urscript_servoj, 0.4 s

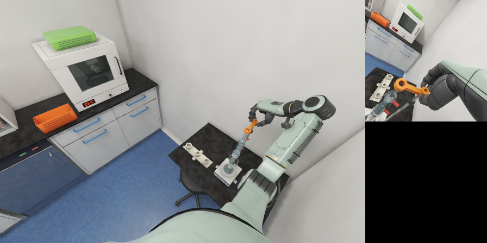R joints 24 46 85 48 -107 -53, 720 -108 512, 14 12 -98, 59 79 18, 17, tips 20 36 148, 31 72 150, 8 72 149, -13 51 67. Torso joints 803. Base. Camera 104 31 1044, 64 27 -72, 39 -92 0
servoj([0.4163, 0.7995, 1.4856, 0.8344, -1.8649, -0.9211])
rq_move(218)
set_thumb([0.020, 0.036, 0.148])
set_index([0.031, 0.072, 0.150])
set_middle([0.008, 0.072, 0.149])
set_ring([-0.013, 0.051, 0.067])
set_torso([0.803])
set_base([0.000, 0.000, 0.0000])

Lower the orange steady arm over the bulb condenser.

servoj([0.4158, 0.7848, 1.4797, 0.8283, -1.8504, -0.9367])
rq_move(250)
set_thumb([0.021, 0.052, 0.144])
set_index([0.030, 0.064, 0.147])
set_middle([0.008, 0.066, 0.147])
set_base([0.000, 0.000, -0.0001])
